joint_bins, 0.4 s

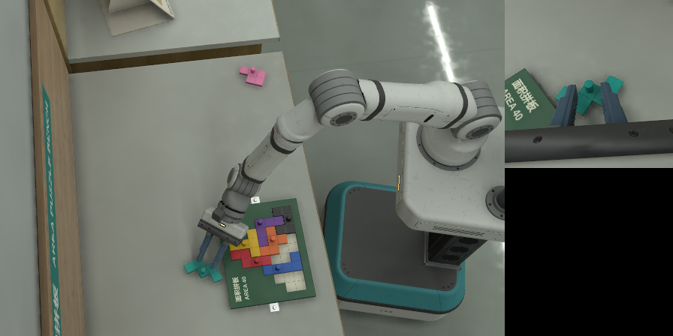R joints -21 58 100 115 42 25, 622 363 40, 28 76 -58, 93 -35 -1, 29. Torso joints 588. Base. Camera 540 852 1676, 0 -42 -91, -99 -13 6

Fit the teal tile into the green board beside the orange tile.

123 135 119 134 126 127 48 128 128 128 128
